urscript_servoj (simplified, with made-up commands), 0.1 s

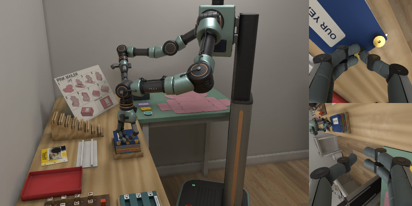R joints 51 -8 39 45 -103 79, 577 14 216, -31 71 -63, 25 -58 -78, 10, tips 0 -14 146, 12 13 146, -12 13 146. L joints -9 55 91 56 -82 -12, 383 519 88, -1 -1 -100, -98 21 0, 0, tips 0 7 142, 12 -9 145, -12 -11 146. Torso joints 824. Base. Camera -32 1619 668, 24 -91 -33, -97 -25 -1
right: servoj([0.8847, -0.1442, 0.6768, 0.7783, -1.8005, 1.3768])
right: rq_move(234)
right: set_thumb([0.000, -0.014, 0.146])
right: set_index([0.012, 0.013, 0.146])
right: set_middle([-0.012, 0.013, 0.146])
left: servoj([-0.1519, 0.9585, 1.5842, 0.9693, -1.4296, -0.2069])
left: rq_move(255)
left: set_thumb([0.000, 0.007, 0.142])
left: set_index([0.012, -0.009, 0.145])
left: set_middle([-0.012, -0.011, 0.146])
set_torso([0.824])
set_base([0.000, 0.000, 0.0000])

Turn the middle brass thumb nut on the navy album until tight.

right: servoj([0.8854, -0.1447, 0.6751, 0.7776, -1.7996, 1.3766])
right: rq_move(235)
left: servoj([-0.1580, 0.9641, 1.5833, 0.9763, -1.4162, -0.2779])
left: set_thumb([0.000, -0.006, 0.135])
left: set_index([0.012, 0.004, 0.139])
left: set_middle([-0.012, 0.002, 0.140])
set_base([0.000, 0.000, -0.0001])
